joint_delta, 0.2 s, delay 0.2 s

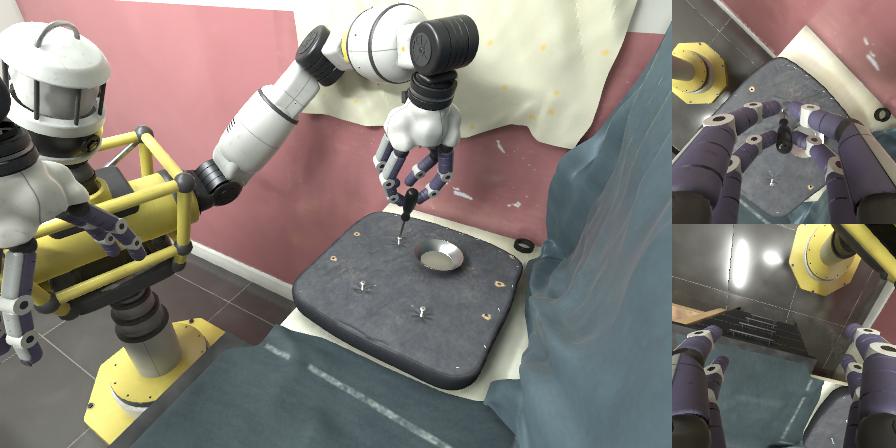R joints 126 20 -65 101 125 -115 -30, 478 -83 218, 0 0 -100, -58 81 0, 202, tips 29 -117 235, 29 116 235, -29 116 235, -29 -116 235. L joints 165 37 -147 75 -48 113 76, 635 590 238, -22 14 -96, 49 87 2, 11, tips 29 19 235, 29 -18 235, -29 -22 235, -29 24 235. Torso joints 222. Camera 1106 -32 672, -62 53 -58, 65 76 0

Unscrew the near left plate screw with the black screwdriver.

R500499500500500500500500i500500500m500500500r500500500 L500494496507527496943501t500500500i500500500m500548474r500450474
